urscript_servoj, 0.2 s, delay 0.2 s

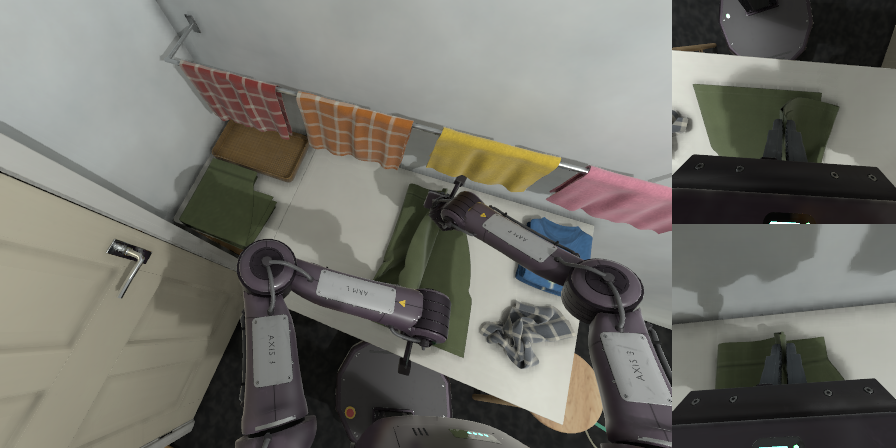R joints 74 11 -107 54 -45 -36 148, 693 -120 73, 59 -21 -78, -34 -94 0, 6. L joints 86 17 -105 121 -78 -12 174, 295 24 147, 0 0 -100, 34 94 0, 4. Torso joints 821. Base. Camera 289 129 988, 32 10 -94, 5 -99 -9
servoj([1.2878, 0.1898, -1.8725, 0.9388, -0.7820, -0.6331, 2.5878]) # right
rq_move(241) # right
servoj([1.4961, 0.2944, -1.8399, 2.1085, -1.3589, -0.2158, 3.0285]) # left
rq_move(245) # left
set_torso([0.821])
set_base([0.000, 0.000, 0.0000])

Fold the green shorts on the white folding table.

servoj([1.2873, 0.1886, -1.8724, 0.9379, -0.7818, -0.6338, 2.5881]) # right
rq_move(240) # right
servoj([1.4962, 0.2956, -1.8398, 2.1091, -1.3586, -0.2153, 3.0280]) # left
rq_move(255) # left
